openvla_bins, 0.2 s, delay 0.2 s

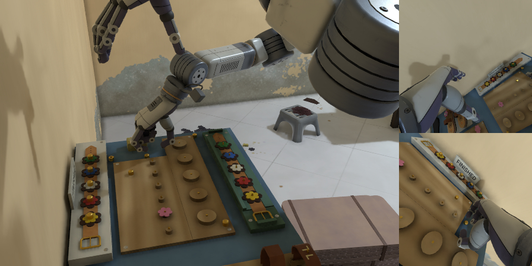R -114 43 1021, 1 88 48, -92 19 -33, 19, tips 17 23 107, 17 70 108, 6 44 74, -10 40 66, -22 39 59. L -90 -132 640, 1 88 48, 99 -8 12, 96, tips 15 12 123, 21 -106 124, 4 -106 125, -13 -107 122, -28 -104 102. Base. Camera 546, -1 -88 -48

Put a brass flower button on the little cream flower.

125 130 130 127 130 130 50 128 128 128 128 128 128 128 128 128 128 128 128 128 128 128 128 128 128 128 128 128 255 128 128 128 128 128 128 128 128 128 128 128 128 128 128 128 128 128 128
